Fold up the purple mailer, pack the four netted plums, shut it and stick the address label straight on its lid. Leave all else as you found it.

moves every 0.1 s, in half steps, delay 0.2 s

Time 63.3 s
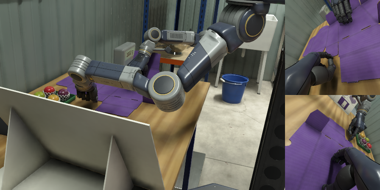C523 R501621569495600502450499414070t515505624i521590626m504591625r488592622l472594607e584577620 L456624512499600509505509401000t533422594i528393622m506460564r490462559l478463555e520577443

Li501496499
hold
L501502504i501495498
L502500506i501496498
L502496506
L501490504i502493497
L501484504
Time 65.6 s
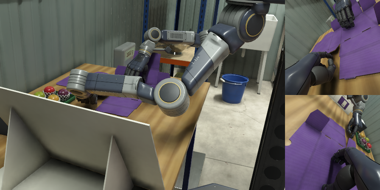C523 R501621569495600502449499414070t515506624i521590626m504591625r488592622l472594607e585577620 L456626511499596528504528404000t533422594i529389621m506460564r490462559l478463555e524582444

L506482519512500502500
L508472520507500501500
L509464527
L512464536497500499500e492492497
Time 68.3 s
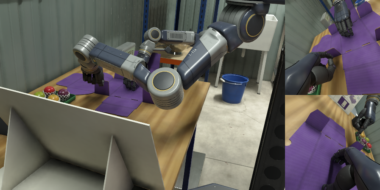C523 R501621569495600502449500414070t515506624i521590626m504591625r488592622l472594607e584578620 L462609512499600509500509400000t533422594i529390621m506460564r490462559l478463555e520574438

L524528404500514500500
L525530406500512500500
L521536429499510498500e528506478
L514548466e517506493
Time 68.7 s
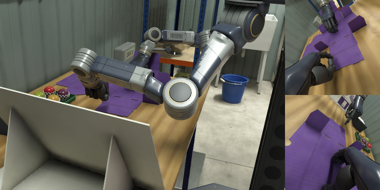C523 R501621569495600502449499414070t515505624i521590626m504591625r488592622l472594607e585578620 L467615491500600509491509401000t533422594i529390621m506460564r490462559l478463555e530578430

L509544494497502499500
L506522510498502501500
L507504517
L506500519
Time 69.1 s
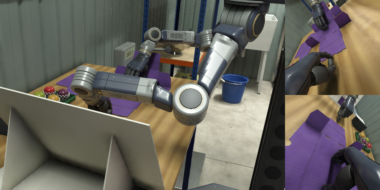C523 R501621569495600502449499414070t515505624i521590626m504591625r488592622l472594607e585577620 L471624481501600509486509401000t533422594i529390621m506460564r490462559l478463555e535580428

L504502516
hold
Li500498499
Li500497499
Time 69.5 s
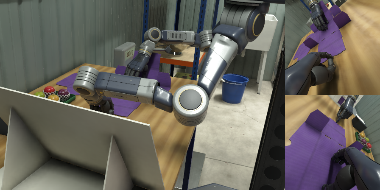C523 R501621569495600502449499414070t515505624i521590626m504591625r488592622l472594607e585577620 L472624484501600509485509401000t533422594i529392622m506460564r490462559l478463555e535580429

hold
L502500506i500496499
Li500495498
L500496506
L500492506i500494498
L500486506i500493497
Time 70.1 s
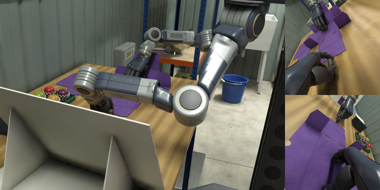C523 R501621569495600502449499414070t515505624i521590626m504591625r488592622l472594607e585577620 L472624484501600509485509402000t533422594i529393622m506460564r490462559l478463555e535581429

L502478506i500492497
L503470507i500491497
L503466512
L505464517i500491496
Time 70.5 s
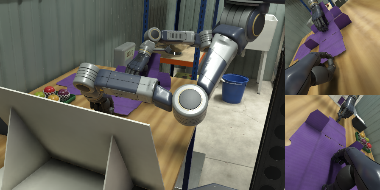C523 R501621569495600502449499414070t515505624i521589626m504591625r488592622l472594607e585577620 L472622484501600509485509401000t533422594i529393622m506460564r490462559l478463555e534580429

L506464521i500491496
L507466523e491490495
L508472525i500489495
L503486512502498499500i501488495
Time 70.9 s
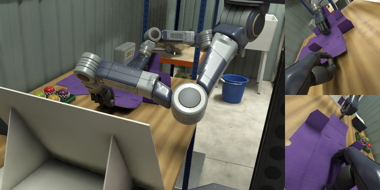C523 R501621569495600502449499414070t515505624i521589626m504591625r488592622l472594607e585577620 L473614486501600509485509401000t533422594i528394623m506460564r490462559l478463555e533579428

L495502487506498500500
L489526468508500499500i500496499
L487546462508500499500i500505503
L491558473508500499500i500507503
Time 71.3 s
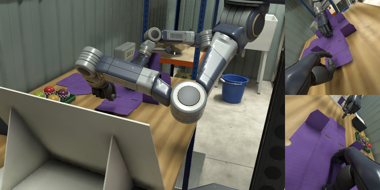C523 R501621569495600502449499414070t515505624i521590626m504591625r488592622l472594607e584577620 L473611487501599511486511402000t533422594i529383618m506460564r490462559l478463555e533578427

L496560491508500499500
L503546507508500499500
L505522517508500499500
L506504521513500499500e504508505
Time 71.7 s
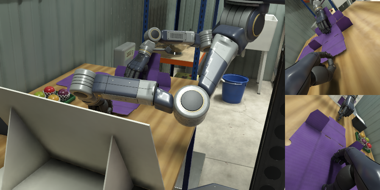C523 R501621569495600502449499414070t515505624i521590626m504591625r488592622l472594607e585578620 L471623482503598518486518403000t533422594i529389621m506460564r490462559l478463555e535581429

L506496519521500498500e506508504
L507492519526500496500i500498499
L508488520526500496500
L509480527524500495500i501492498
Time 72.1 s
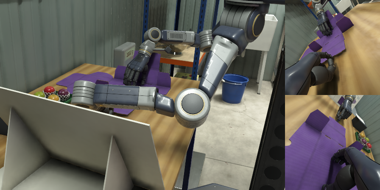C523 R501621569495600502449499414070t515505624i521590626m504591625r488592622l472594607e584578620 L472626485504596528486528405000t533422594i528395623m506460564r490462559l478463555e536583431

L512470534518500497500i501489497
L517466547510502498500i501488497
L517460553502500499500i501493497
L522464565494500500500e506506504
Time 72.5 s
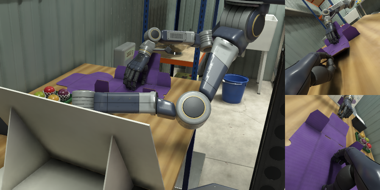C523 R501621569495600502449499414071t515504624i521589626m504591625r488592622l472594607e585578620 L473621490506589545487545412000t533422594i528393622m506460564r490462559l478463555e538586433

L528478579488500503500e503506507
L530490591486500503500i500498499e498508516
L532494595487500501500i500499500e493508520
L532498589489500500500e489506522
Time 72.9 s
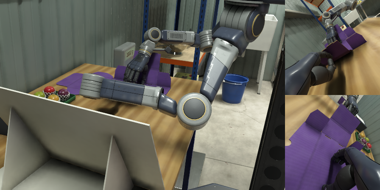C523 R501621569495600502449499414070t515505624i521590626m504591625r488592622l472594607e585578620 L478614504506591542487543410000t533422594i529388620m506460564r490462559l478463555e539588435

L526502574492500501500i500499500e491504521
L519506557e494504517
L513508542i501499500e496504512
L509506527i501499499
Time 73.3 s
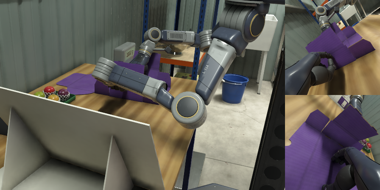C523 R501621569495600502449499414070t515505624i521590626m504591625r488592622l472594607e585577620 L484614522506594534486535407000t533422594i529388621m506460564r490462559l478463555e537589439

L504502511i501498499
hold
Li500500499
hold
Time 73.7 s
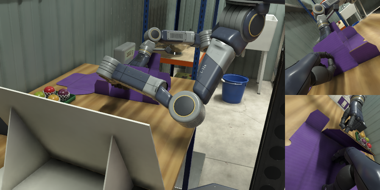C523 R501621569495600502449499414070t515505624i521590626m504591625r488592622l472594607e584577620 L486615528505594534486535407000t533422594i529389621m506460564r490462559l478463555e536589441

Li500501500
hold
L499502503498500501500
Li500501501
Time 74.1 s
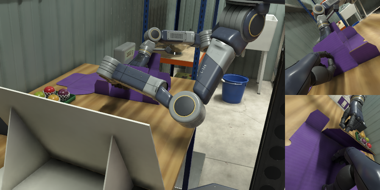C523 R501621569495600502449499414070t515505624i521590626m504591625r488592622l472594607e585577620 L486615528505594535486535407000t533422594i529389620m506460564r490462559l478463555e536589441

Li499502501
L500502500i499502501
hold
hold
L489482472494500502500
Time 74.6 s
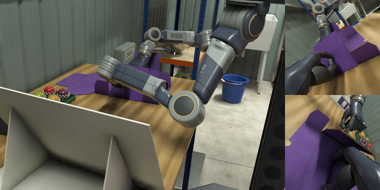C523 R501621569495600502449499414070t515505624i521590626m504591625r488592622l472594607e584577620 L486615528505594534486534407000t533422594i529390621m506460564r490462559l478463555e536589441

L479462444490500502500
L475450432487500501500
L476446434486500502500
L477434438482500503500e468450463
